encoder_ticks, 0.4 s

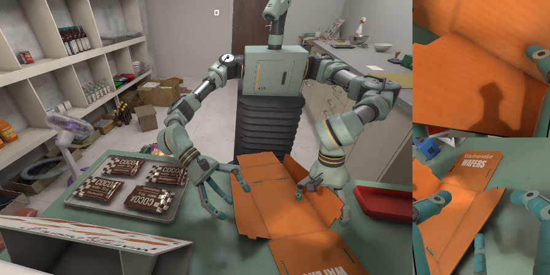R joints 65 32 -46 62 -100 72 -105, 713 -162 91, 43 75 -50, 30 -64 -71, 88, tips 0 -53 146, 46 26 147, -45 22 146. L joints 92 13 -96 62 -132 110 -91, 632 118 31, 9 17 -98, -25 -95 -19, 129, tips 0 72 147, 63 -36 147, -63 -36 147. Torso joints 268. Base. Camera 1050 -168 527, -81 -14 -56, -15 99 -3
2789,2417,1528,2754,906,2862,857,88,0,-53,146,46,26,147,-45,22,146,3093,2195,959,2758,549,3295,1014,129,0,72,147,63,-36,147,-63,-36,147,268,0,0,2048

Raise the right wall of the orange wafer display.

2788,2414,1536,2763,914,2858,873,90,0,-53,146,46,27,146,-51,18,147,3089,2183,939,2755,537,3298,1017,132,0,76,147,63,-36,147,-64,-36,147,267,0,0,2048
